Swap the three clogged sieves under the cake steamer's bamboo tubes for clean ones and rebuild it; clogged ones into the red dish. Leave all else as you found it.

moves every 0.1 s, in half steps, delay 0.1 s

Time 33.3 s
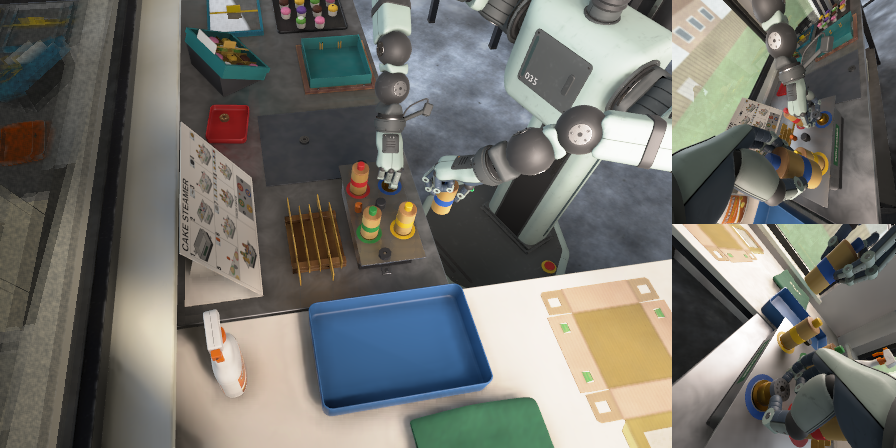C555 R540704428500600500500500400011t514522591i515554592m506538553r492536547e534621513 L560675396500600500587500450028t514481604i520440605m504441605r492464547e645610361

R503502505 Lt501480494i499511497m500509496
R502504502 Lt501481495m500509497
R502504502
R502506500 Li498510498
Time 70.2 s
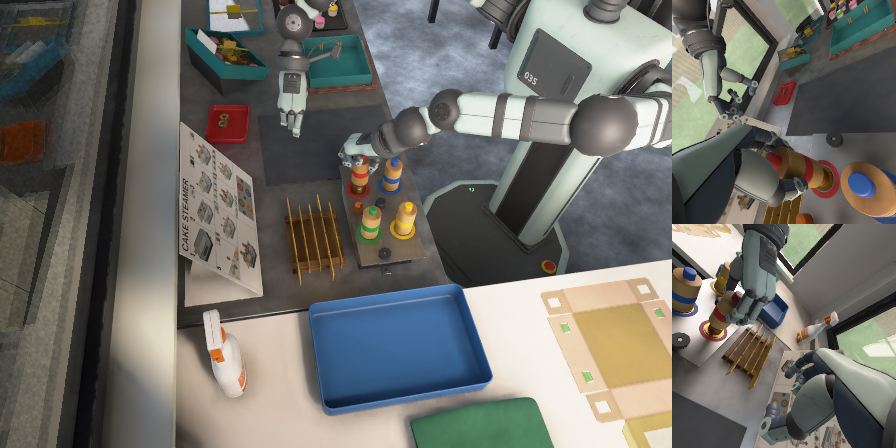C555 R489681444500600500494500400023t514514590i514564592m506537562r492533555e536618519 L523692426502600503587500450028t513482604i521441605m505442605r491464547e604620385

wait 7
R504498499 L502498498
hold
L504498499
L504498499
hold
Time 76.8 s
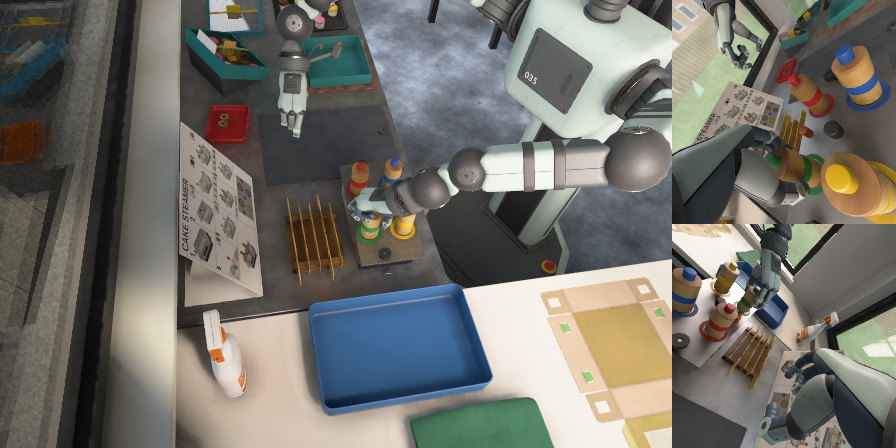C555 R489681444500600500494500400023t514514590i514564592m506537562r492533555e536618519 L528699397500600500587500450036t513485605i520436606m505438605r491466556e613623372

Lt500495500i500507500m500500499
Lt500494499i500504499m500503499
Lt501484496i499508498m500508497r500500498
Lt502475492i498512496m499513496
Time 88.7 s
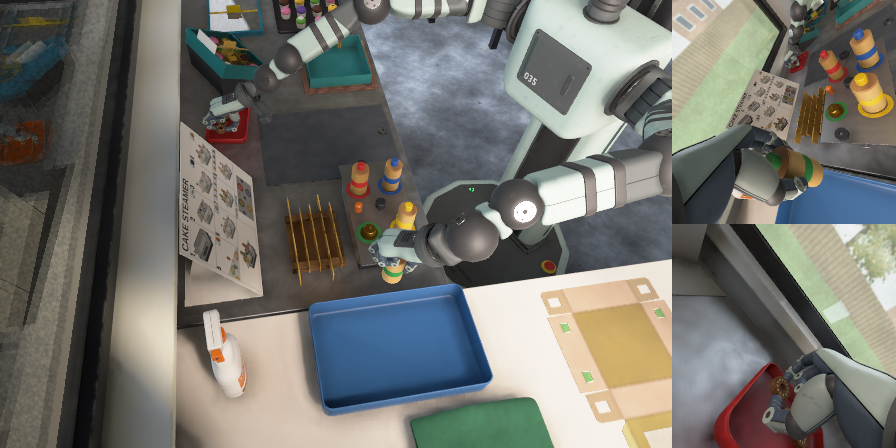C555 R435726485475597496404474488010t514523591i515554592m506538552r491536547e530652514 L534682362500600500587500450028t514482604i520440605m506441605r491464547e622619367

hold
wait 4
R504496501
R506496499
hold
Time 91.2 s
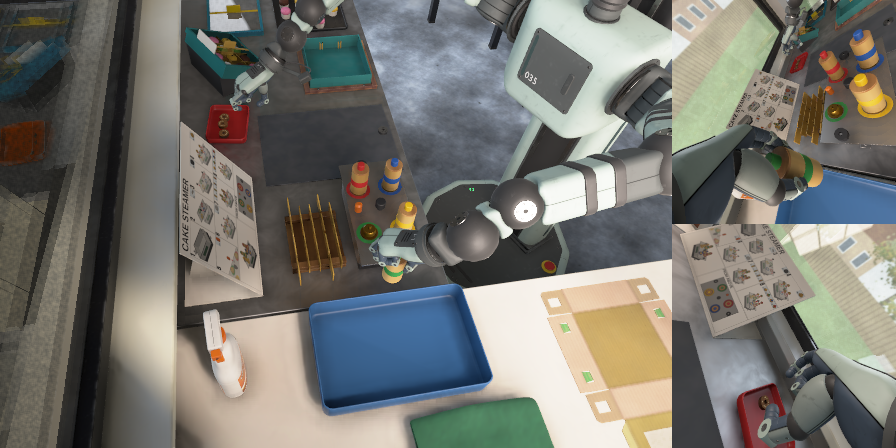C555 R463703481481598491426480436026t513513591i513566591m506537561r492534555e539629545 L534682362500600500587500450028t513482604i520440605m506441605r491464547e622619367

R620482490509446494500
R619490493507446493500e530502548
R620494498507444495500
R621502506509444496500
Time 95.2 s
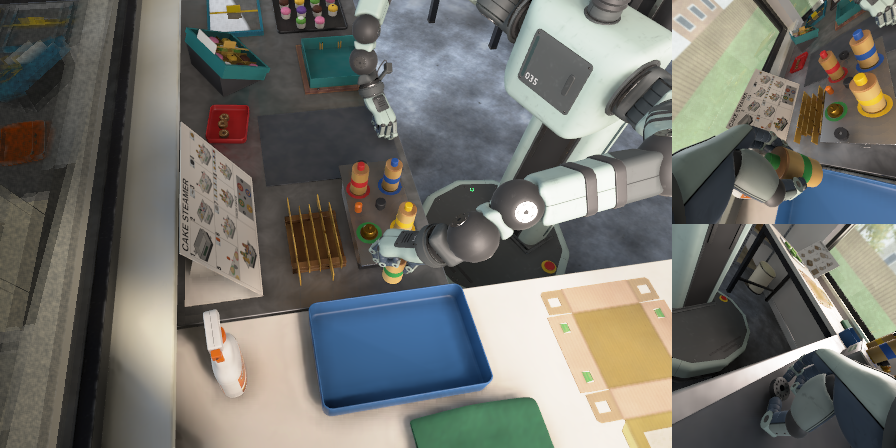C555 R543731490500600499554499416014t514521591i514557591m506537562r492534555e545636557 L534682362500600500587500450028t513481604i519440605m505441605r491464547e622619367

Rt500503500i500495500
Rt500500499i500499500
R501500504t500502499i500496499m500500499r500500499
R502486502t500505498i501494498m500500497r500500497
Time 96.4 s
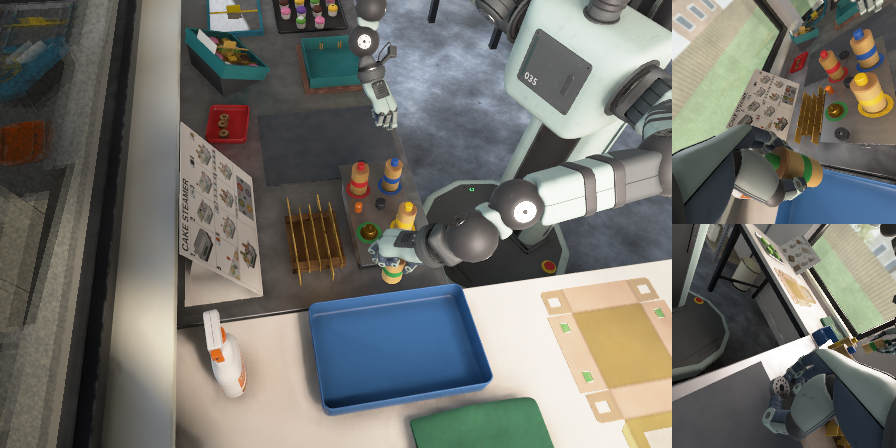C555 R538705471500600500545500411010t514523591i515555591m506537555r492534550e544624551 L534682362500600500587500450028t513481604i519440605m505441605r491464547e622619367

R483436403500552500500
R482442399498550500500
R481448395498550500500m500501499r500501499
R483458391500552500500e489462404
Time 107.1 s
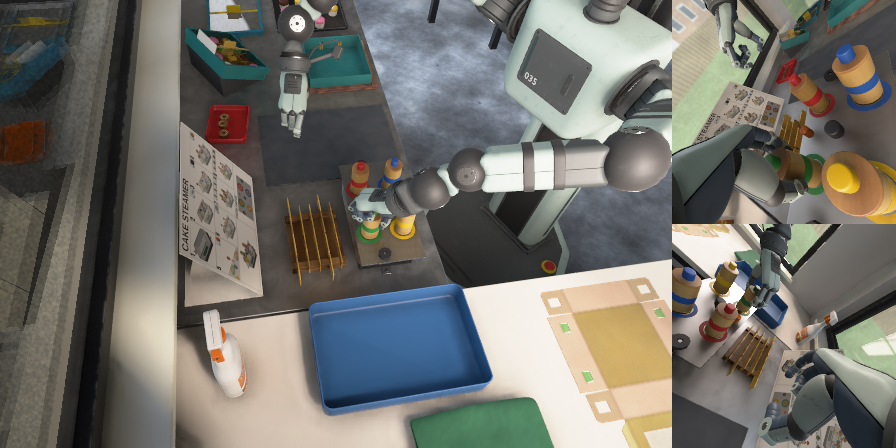C555 R490681444500600500493500400023t513514590i514565591m506536562r492534555e538614518 L528699397500600500587500450032t512484604i520438605m505440605r491464547e613623372

L502492498t500501500i500499500m500499500
L502472500t500505500i500495500m500495500
L502446500t500509500i500492500m500492500r500501504
L505420497i500491500m500491500r500502505
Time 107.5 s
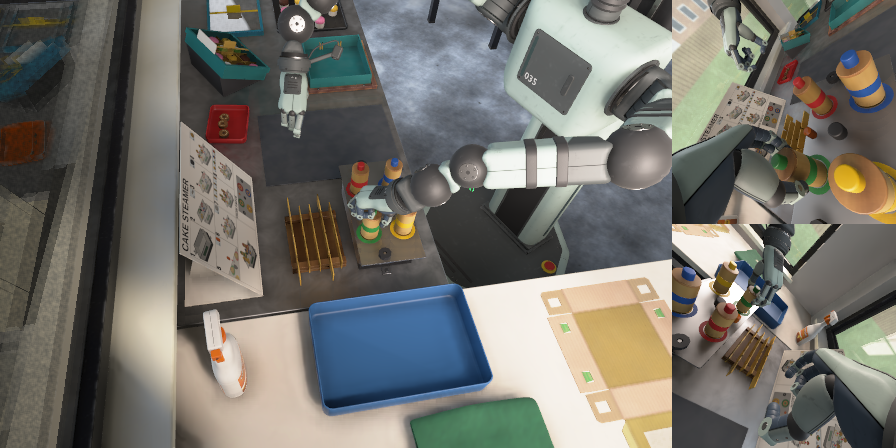C555 R490681444500600500493500400023t513514590i514565591m506536562r492534555e538614518 L527694397500600500587500450041t512488604i520433605m505435606r491464548e614620373

L508406487i500495500r500502506
L520422457i500499500
L532452425r500500503
R502498498 L538472405e536502470
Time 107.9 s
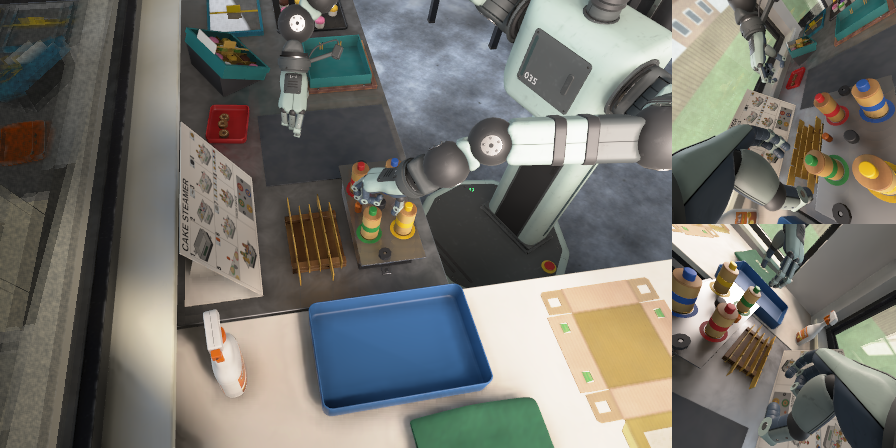C555 R490681444500600500492500400023t513514590i514565591m506536562r492534555e538614518 L531678388500600499587500450051t512493604i520429605m505429605r491466554e621612372

L538480405t500499500
L532486425
L524488447
L513492474
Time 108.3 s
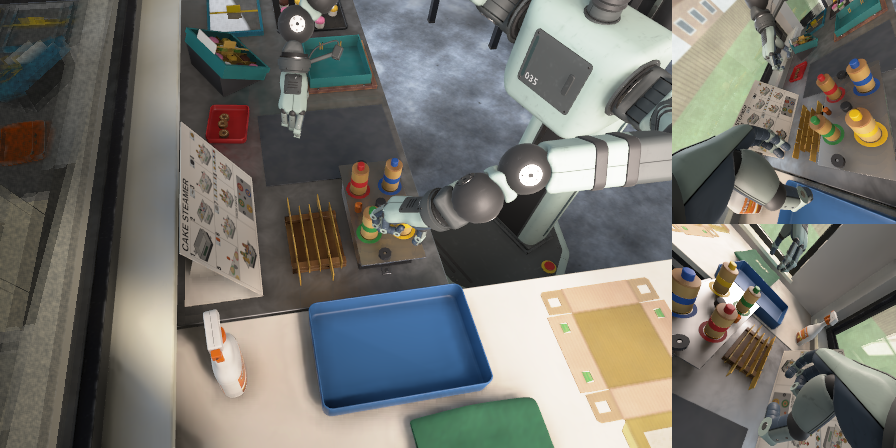C555 R490681444500600500493500400023t513514590i514565591m506536562r492534555e538614518 L537675373500600500587500450050t512492604i520429606m505429605r491466555e626613367

hold
hold
hold
hold
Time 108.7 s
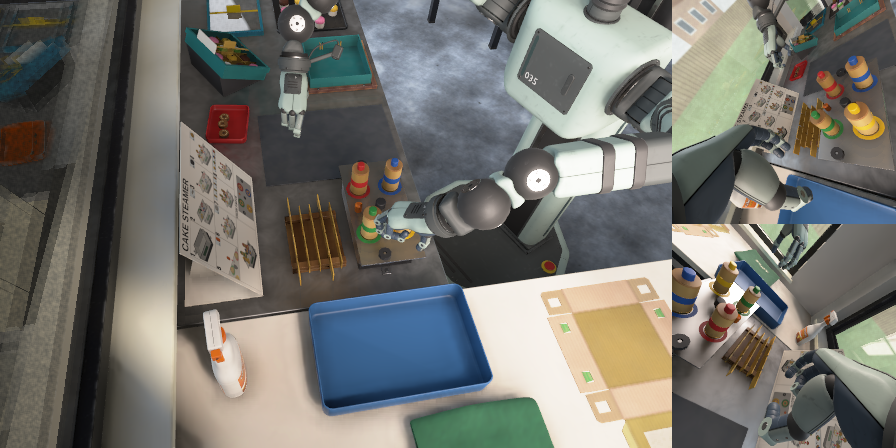C555 R490681444500600500492500400023t513514590i514565591m506536562r492534555e538614518 L537675370500600500587500450050t512492604i520429606m505429605r491466555e627613367

hold
L502498502
hold
hold
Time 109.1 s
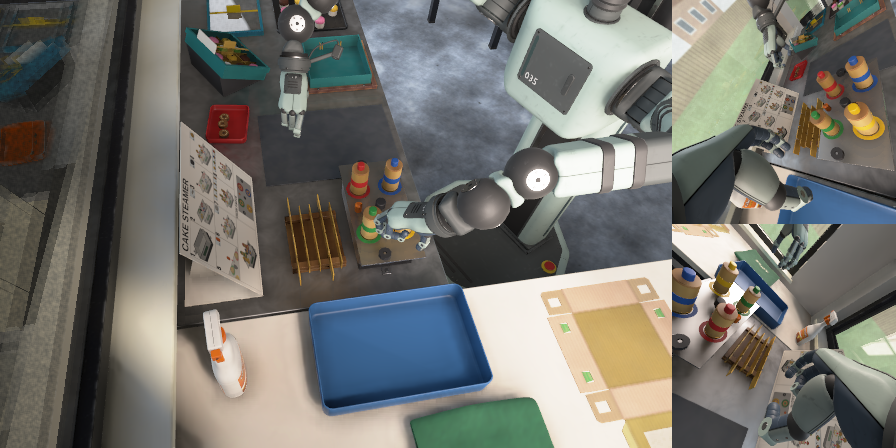C555 R490681444500600500493500400023t513514590i514565591m506536562r492534555e538614518 L537675371500600500587500450050t512492604i520429606m505429605r491466555e627613367

hold
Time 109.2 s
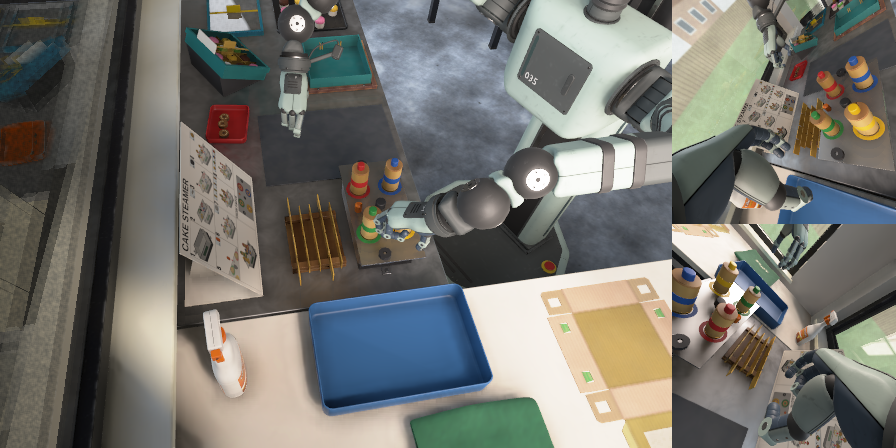C555 R490681444500600500493500400023t513514590i514565591m506536562r492534555e538614518 L537675371500600500587500450050t512492604i520429606m505429605r491466555e627613367

hold
hold
hold
hold
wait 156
done
